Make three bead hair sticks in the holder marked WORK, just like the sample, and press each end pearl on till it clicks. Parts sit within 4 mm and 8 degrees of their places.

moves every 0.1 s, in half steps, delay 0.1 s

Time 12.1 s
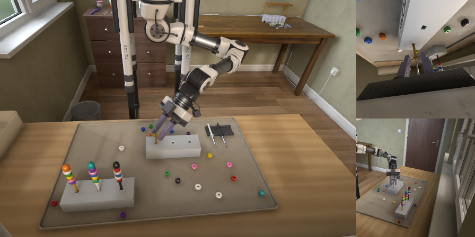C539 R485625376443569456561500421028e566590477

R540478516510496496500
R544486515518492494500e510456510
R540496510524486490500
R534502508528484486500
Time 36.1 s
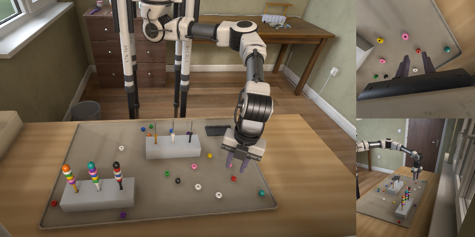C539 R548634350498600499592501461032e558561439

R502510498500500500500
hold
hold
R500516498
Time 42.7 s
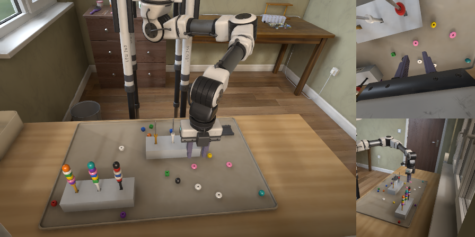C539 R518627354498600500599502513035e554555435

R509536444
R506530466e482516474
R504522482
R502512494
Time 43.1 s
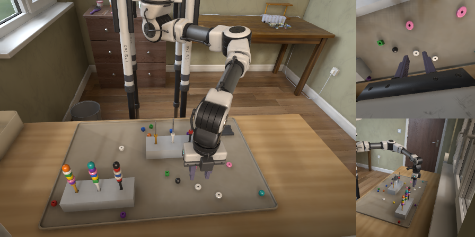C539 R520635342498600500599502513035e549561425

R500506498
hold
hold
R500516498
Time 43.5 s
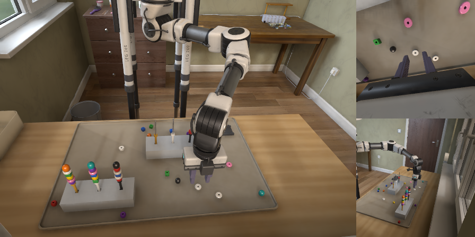C539 R520637341498600500599502513035e548562425

R500532498
R498536498
R498530500
R500518500
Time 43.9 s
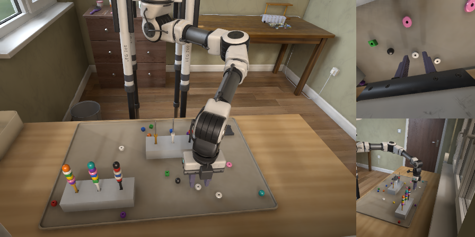C539 R520641341498600500599502513035e548565424

R500508500
hold
hold
R500500500500500500465
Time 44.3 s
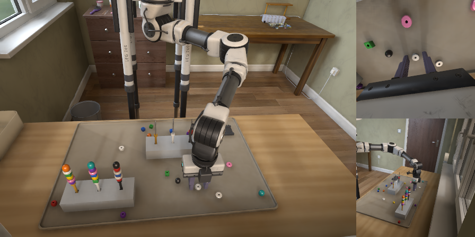C539 R520645341498600500599502513035e548567424

hold
hold
hold
hold
hold
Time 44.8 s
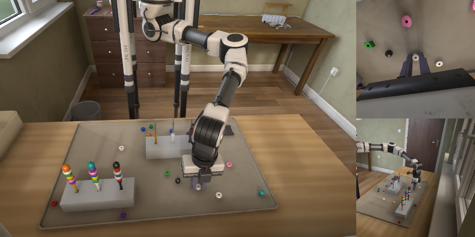C539 R520645341498600500599502513017e548567424

R500498500
R500482504
R500462512e508470512
R496444532
R493430550
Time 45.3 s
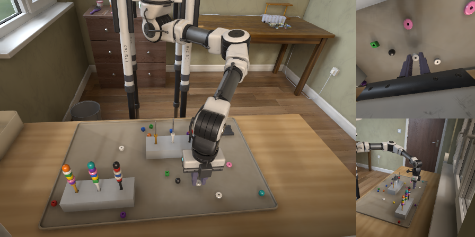C539 R520639342498600500599502513017e549564425

R491424562
R491424570e527450554
R489424572e523446556
R489424572e519446558
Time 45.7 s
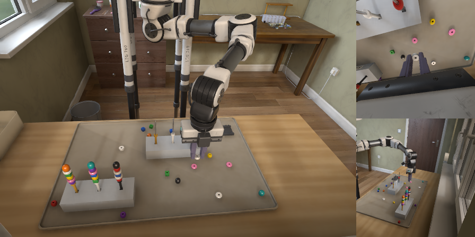C539 R518625354499600499599501513017e555554436

R489426572
R491426570
R491434562
R491448552
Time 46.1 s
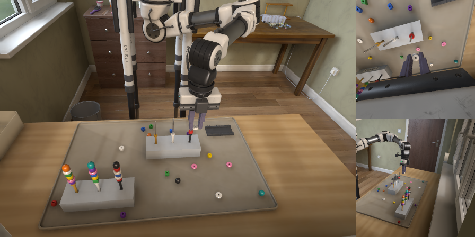C539 R516607372499600499599501512017e559543449

R494468538e504478532
R496484526
hold
R500500504
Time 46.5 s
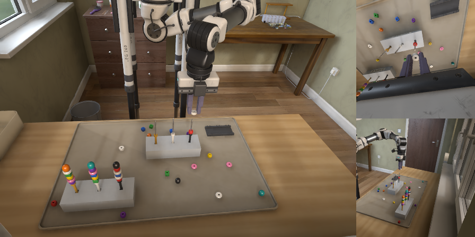C539 R514601379499600499599501512017e560539456

hold
hold
R500512502
R498526506
R498532504
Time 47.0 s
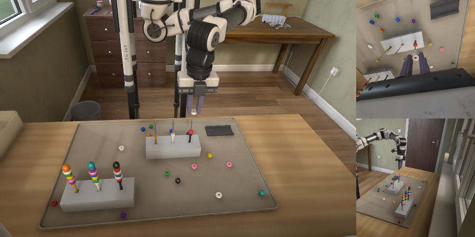C539 R514602380499600500599501512017e560539457

R500528502
R500524500
R500522500e500504498
R500528500
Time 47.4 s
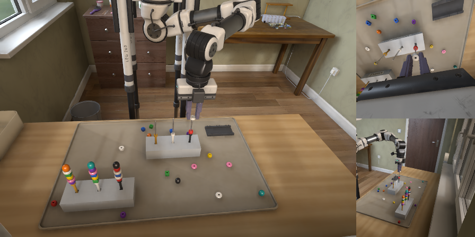C539 R514608380499600500599501512017e561542456

R500534500
R500540500
R500540500
R500530500
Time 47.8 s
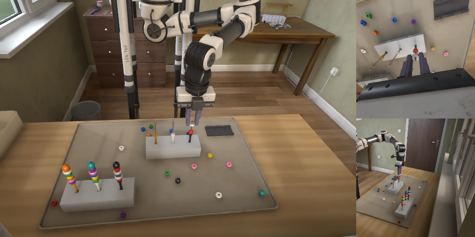C539 R514615380499600500599501513017e561545455

R500518500
R500510500
R500506500500500500517
hold
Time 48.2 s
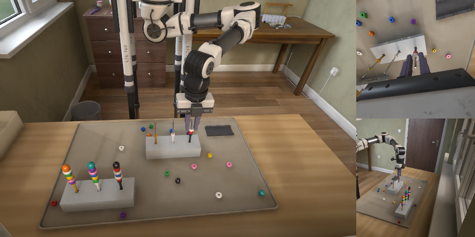C539 R514620380499600500599501513017e562548455

hold
hold
hold
hold
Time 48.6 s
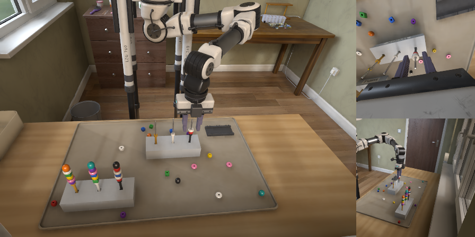C539 R514620380499600500599501512034e562548455

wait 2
R498492518e500486512
R492488538500498500497e504480528
R477498558498490500500e506486536
R461518568500480500500e506494530
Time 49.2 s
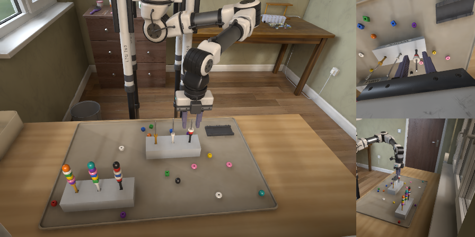C539 R513619384499600500599501513034e562546458

R451542565500474500500e504502514
R445560557502470500500
R451560545502472502500
R464552534500476502500
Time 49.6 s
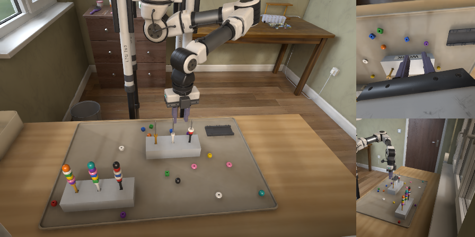C539 R503627398500600499595501531031e563546461

R478540520
R488528512500496500500
R494514506
hold
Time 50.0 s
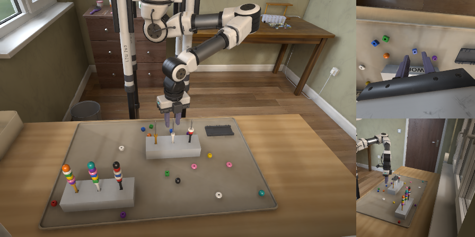C539 R497636403499600499591501541031e564551458

R500500500
hold
R500504498
R500518496e498506490
R500532496e498512486
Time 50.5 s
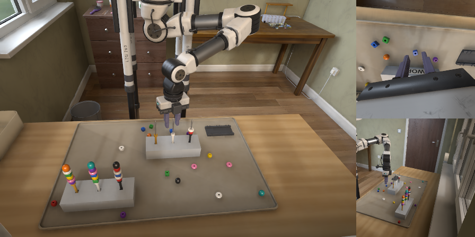C539 R497637403499600499591501541031e564551458

R500534498
R500530500
R500520500
hold
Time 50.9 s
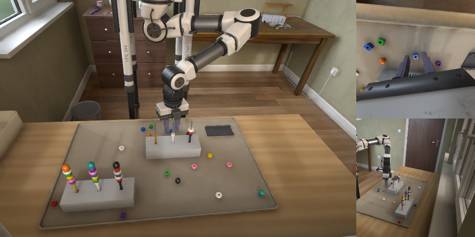C539 R497643402499600499591501541031e564555455

R502502500
R502500500500500500468
hold
hold
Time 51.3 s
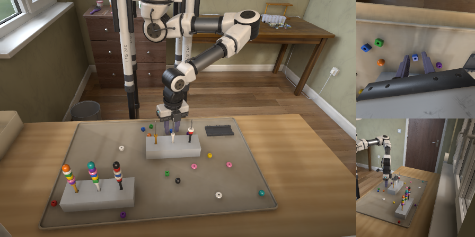C539 R497645402499600499591502541031e564555455

hold
hold
hold
hold
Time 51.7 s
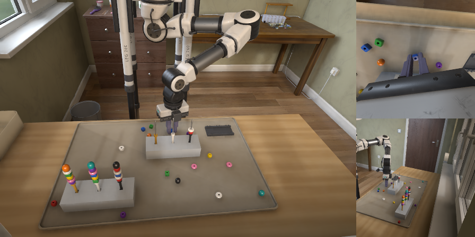C539 R497645402499600499591502541015e564555455

hold
R500498498
R502480496
R506456492
R516432478500508500500
R524416464500516500500e494454514
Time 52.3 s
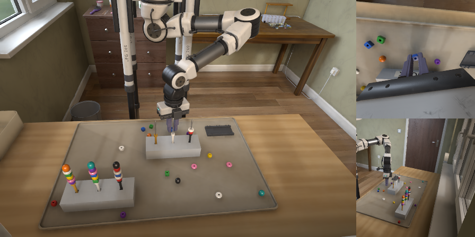C539 R498640401499600499591502542014e564553456

R530408458500520500500e492454514
R535406454500520500500e492460512
R537406450500520500500
R537408448500520500500
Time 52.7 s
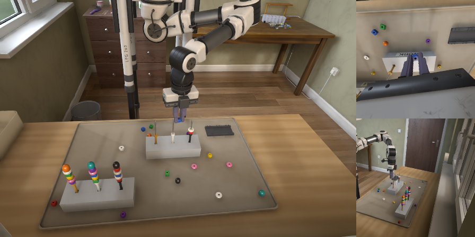C539 R504621393499600499596501529014e562544460

R535420452500518498500
R530436458500514498500
R524460468500510500500e492488490
R516482478500508500500
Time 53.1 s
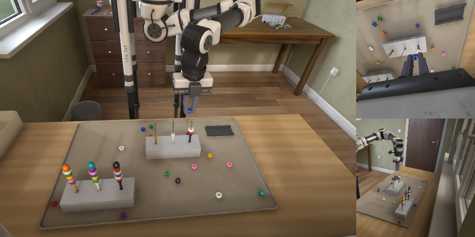C539 R512603383499600499599501516014e561540458

R508496490
hold
hold
hold
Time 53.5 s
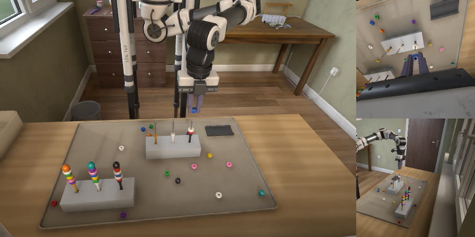C539 R514601380499600499599501512014e560539457

R498514498
R498528498
R498532498
R500530500
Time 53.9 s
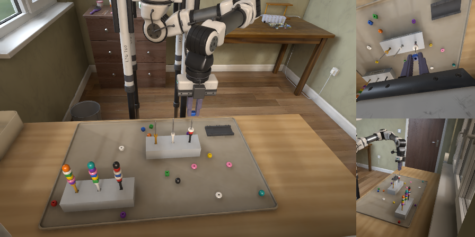C539 R514604380499600499599501512014e560540457

R500524500
R500520500
R500524500e500504496
R500530500
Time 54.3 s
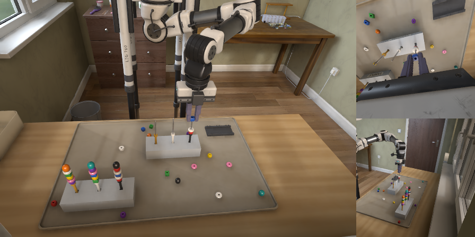C539 R514610380499600499599501512014e561543456

R500530500
R500530502
R500524502
R500518500
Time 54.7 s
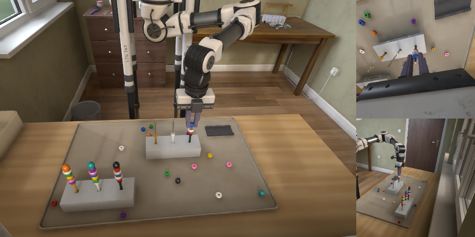C539 R514616380499600499599501512014e562546455

R500510500
R500504500500500500518
hold
hold
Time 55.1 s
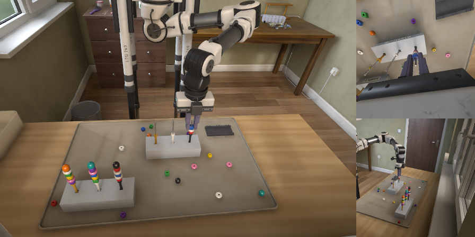C539 R514618380499600499599501512015e562547455

hold
hold
hold
hold
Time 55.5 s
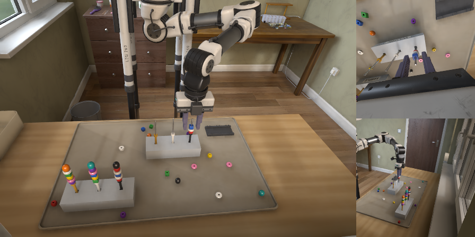C539 R514618380499600499599501512032e562547455

hold
R504494484500500500503
R508488464
R515490442e484498460
